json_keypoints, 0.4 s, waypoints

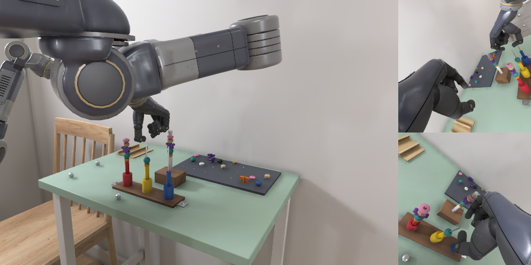R 385 -64 159, 2 1 -100, 100 -1 2, 14, tips 17 26 107, 17 67 108, 6 44 74, -10 41 65, -21 39 59. L 399 184 242, 25 -36 -90, -51 74 -44, 14, tips 15 -27 125, 15 -68 126, 6 -44 74, -10 -40 66, -22 -39 60. Base. Camera -215 -558 391, 84 47 -26, 49 -87 2
{"right": {"points": [382.5, -64.5, 278.9, 368.3, -63.6, 158.5, 402.7, -63.8, 159.4], "thumb": [17.1, 26.2, 106.8], "index": [17.3, 67.4, 108.1], "middle": [6.5, 43.7, 74.3], "ring": [-9.9, 40.7, 65.3], "little": [-21.4, 39.4, 59.1]}, "left": {"points": [368.5, 227.3, 350.0, 390.2, 196.9, 234.7, 407.6, 171.7, 249.6], "thumb": [15.2, -26.6, 124.7], "index": [15.1, -67.7, 125.5], "middle": [6.2, -43.6, 73.7], "ring": [-9.8, -40.1, 66.2], "little": [-21.6, -39.0, 59.7]}, "base": [0.0, 0.0, 0.000]}

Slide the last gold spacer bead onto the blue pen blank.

{"right": {"points": [506.7, -114.8, 303.4, 496.2, -104.6, 183.0, 530.1, -113.4, 184.4], "thumb": [16.4, 26.1, 106.9], "index": [17.3, 67.3, 108.1], "middle": [6.5, 43.7, 74.4], "ring": [-9.9, 40.7, 65.4], "little": [-21.3, 39.5, 59.8]}, "left": {"points": [369.0, 226.8, 350.1, 390.5, 196.7, 234.6, 408.1, 171.2, 249.7], "thumb": [15.4, -26.6, 124.7], "index": [14.9, -67.3, 125.4], "middle": [6.1, -43.0, 73.8], "ring": [-9.8, -39.9, 65.9], "little": [-21.5, -39.0, 59.8]}}
